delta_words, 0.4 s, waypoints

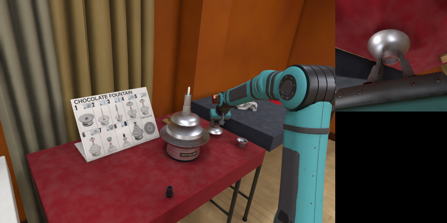R 316 567 1153, -5 88 48, -99 0 -11, 38. Camera 637, 2 40 92, 100 -5 0

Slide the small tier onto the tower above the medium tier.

R left 50 up 162 near 52 ccw 7 close 38
